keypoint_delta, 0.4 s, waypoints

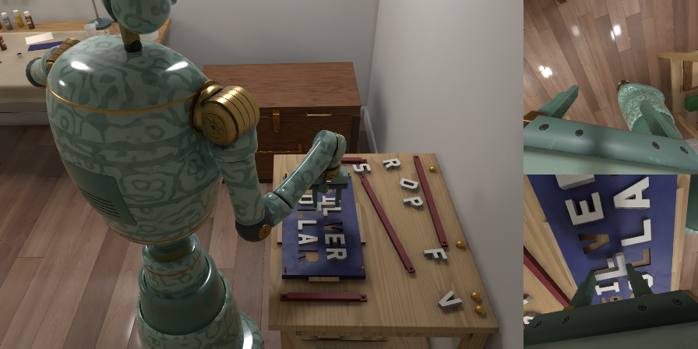R 144 986 1006, 1 100 1, -100 1 3, 53. L -456 982 1428, 0 100 0, 84 0 -54, 110. Base. Camera 1055, -3 65 76, 100 5 0

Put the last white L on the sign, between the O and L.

R446510516489501500509500501 L500500500 B500500500
